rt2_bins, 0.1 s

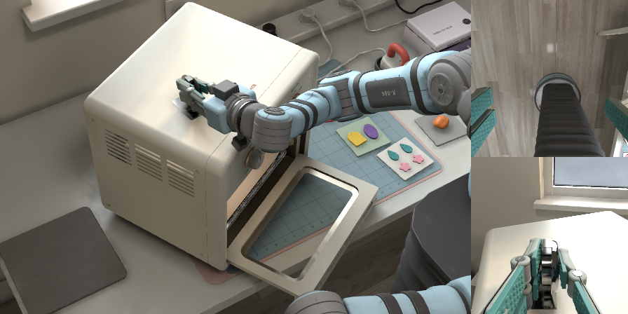R 336 -574 1164, 15 -94 -30, -99 -16 0, 18. L 537 85 1255, 0 0 -100, 0 -100 0, 120. Camera 809 365 2195, -34 -56 -76, -86 51 1

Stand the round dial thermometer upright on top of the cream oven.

0 128 128 128 128 128 128 255 128 128 128 128 128 128 0
